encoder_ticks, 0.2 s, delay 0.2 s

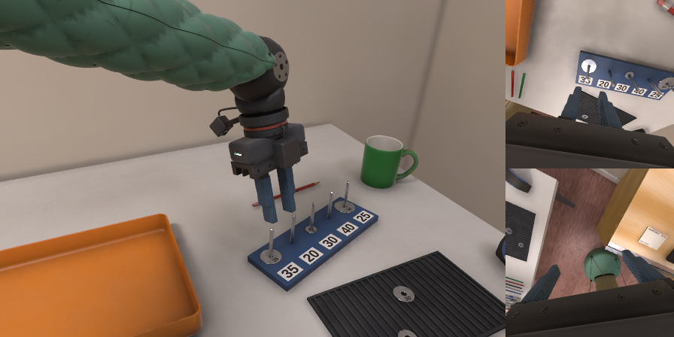R joints 107 27 -84 109 -71 98 -96, 639 38 304, 0 0 -100, 0 -100 0, 110. L joints -32 119 14 95 129 -70 79, 703 598 109, -8 -25 -97, 95 -31 0, 30. Torso joints 532. Camera 282 407 441, 76 43 -49, 49 -87 0
3269,2352,1097,3286,1241,3164,959,110,1680,3400,2211,3131,3520,1253,2943,30,532

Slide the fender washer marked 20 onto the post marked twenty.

3269,2352,1098,3286,1241,3164,960,110,1566,3477,2290,3034,3584,1255,2917,30,532
